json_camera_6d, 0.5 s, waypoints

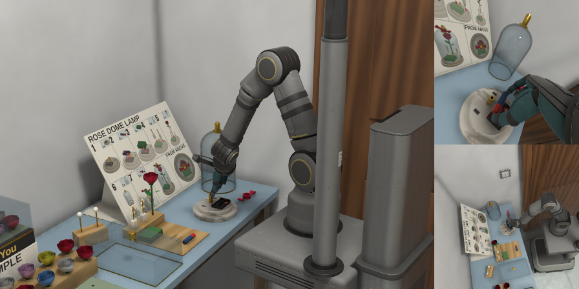R -1 139 1860, -27 86 44, 36 -33 87, 29, tips 12 12 105, 13 69 105, 5 38 52. Base. Camera 867, -2 -94 -35
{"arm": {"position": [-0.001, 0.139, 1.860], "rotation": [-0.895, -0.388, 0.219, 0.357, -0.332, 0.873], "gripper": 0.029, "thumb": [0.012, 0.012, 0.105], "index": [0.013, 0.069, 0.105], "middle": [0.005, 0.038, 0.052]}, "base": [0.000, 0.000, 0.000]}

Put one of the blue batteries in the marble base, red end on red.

{"arm": {"position": [0.004, 0.150, 1.873], "rotation": [-0.817, -0.471, 0.333, 0.507, -0.311, 0.804], "gripper": 0.014, "thumb": [0.013, 0.026, 0.103], "index": [0.014, 0.056, 0.104], "middle": [0.005, 0.038, 0.052]}, "base": [0.000, 0.000, 0.000]}
